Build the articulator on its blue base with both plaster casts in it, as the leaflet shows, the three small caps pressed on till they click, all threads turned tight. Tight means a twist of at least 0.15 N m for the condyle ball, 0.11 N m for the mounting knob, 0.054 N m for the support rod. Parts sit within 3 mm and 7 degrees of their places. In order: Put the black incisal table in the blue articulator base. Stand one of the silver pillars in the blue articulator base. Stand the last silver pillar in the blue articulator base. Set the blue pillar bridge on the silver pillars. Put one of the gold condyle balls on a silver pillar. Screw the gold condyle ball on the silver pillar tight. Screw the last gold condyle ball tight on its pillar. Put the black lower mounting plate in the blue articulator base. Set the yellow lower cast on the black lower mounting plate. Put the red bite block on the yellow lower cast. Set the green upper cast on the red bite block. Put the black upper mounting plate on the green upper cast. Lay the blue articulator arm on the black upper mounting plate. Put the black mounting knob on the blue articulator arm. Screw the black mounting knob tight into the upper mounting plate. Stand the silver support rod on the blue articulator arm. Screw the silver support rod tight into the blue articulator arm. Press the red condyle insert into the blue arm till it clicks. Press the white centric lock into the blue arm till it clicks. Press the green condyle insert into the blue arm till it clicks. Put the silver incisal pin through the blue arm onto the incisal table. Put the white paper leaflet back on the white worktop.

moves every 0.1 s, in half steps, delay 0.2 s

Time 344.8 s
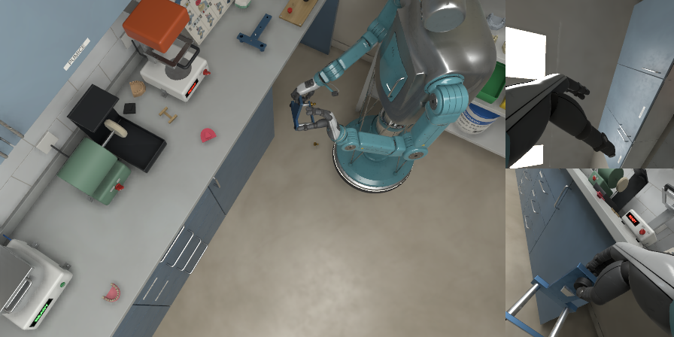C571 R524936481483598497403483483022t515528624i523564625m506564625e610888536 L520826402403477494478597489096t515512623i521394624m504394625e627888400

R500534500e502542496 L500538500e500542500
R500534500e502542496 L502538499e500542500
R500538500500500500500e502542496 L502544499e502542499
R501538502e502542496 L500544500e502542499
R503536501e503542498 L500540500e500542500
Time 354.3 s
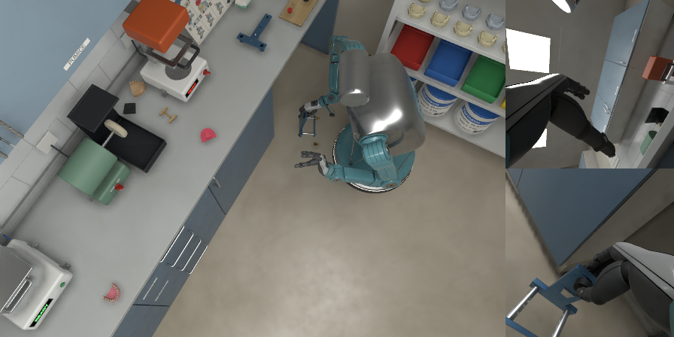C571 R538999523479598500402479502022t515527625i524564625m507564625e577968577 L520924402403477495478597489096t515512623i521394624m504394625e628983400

Rt501517495i499493498
hold
hold
R508514502503500505500m500494497
R515534505504500509500
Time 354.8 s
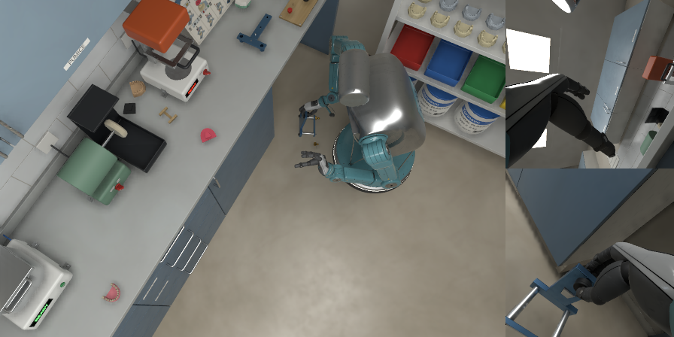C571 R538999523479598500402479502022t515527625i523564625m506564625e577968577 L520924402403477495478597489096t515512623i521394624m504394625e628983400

R519542507505498511500
R517540508505498511500m499493497
R517540508505500511500
R516540506503500512500i499492497
R518540505503500512500t502518495
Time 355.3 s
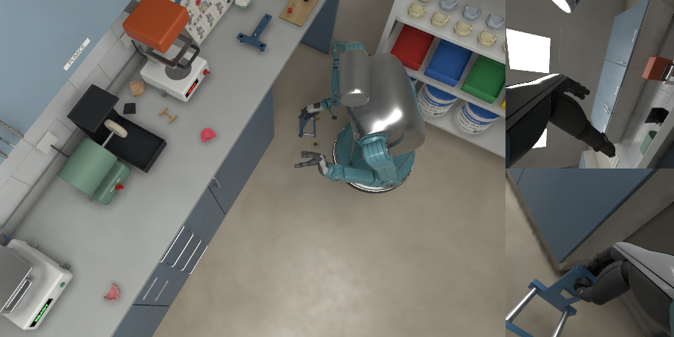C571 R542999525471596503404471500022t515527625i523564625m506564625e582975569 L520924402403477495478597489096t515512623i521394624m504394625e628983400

R519540507506500513500
R519540507506500513500t502519495m500492497
R518536505505500511500t502520494i499491498
R511520502
Ri499491497m499492496
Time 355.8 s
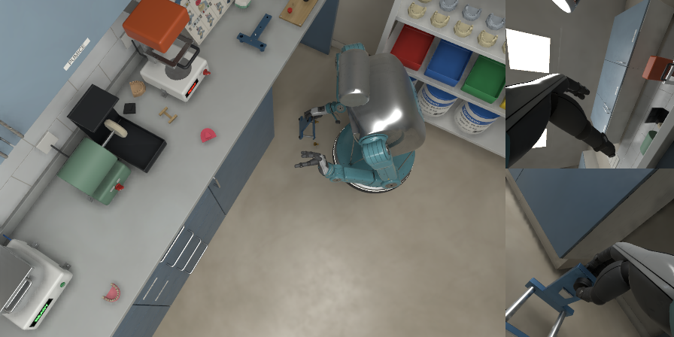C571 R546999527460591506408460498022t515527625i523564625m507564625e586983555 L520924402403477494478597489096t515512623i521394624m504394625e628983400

R501496502t501518495
Rt501517495i499492497m499493496
Ri499493498m499493497
Rt501518495
Rt502519495i499492498
